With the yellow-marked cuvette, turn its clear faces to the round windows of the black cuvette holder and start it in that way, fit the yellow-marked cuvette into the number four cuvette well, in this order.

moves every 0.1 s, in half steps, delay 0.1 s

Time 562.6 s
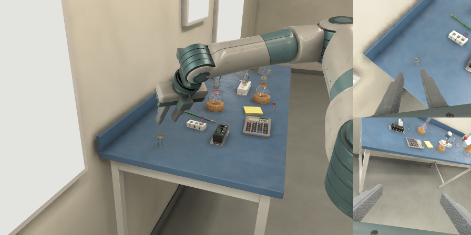C524 R674564397464562569563462568128e756577323 L497589449473578557591503541038e598525422

L516560554506498499500
L512546536
L507526521
L504514507502500500500
L500502502
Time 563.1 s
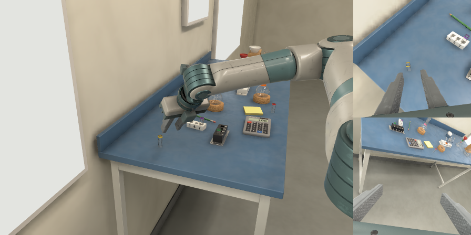C524 R674564397464562569563462568128e756577324 L500602461473576558591500542038e601536423

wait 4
L501496496
L501494496
hold
hold
hold
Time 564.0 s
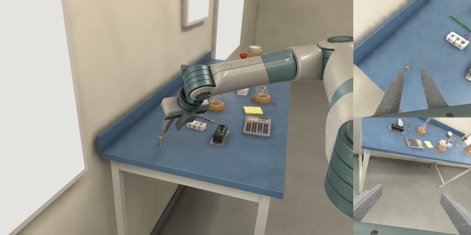C524 R674564397464562569563462568128e756577324 L500602461473576559591500542038e602536423

hold
L489508506500500500495
L477518517500502500500
L466530530e462524514
L461538537502504500500e454528516
L464546543
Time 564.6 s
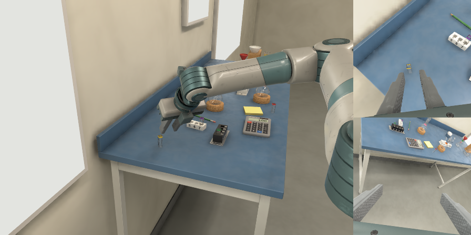C524 R674564397464562569563462568128e756577323 L497604463473576559591500541033e598538424

L470550543502502500493
L478546540
L484540532
L488526521
L493516514
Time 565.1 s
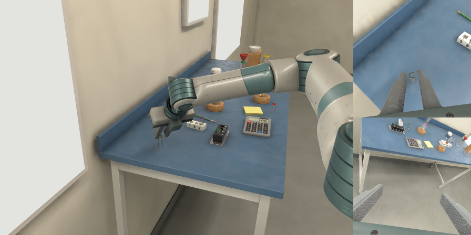C524 R674564397464562569563462568128e756577324 L491614472474576560592500540026e591545427

L497508505
L498502502
hold
L500498498500500500482
hold
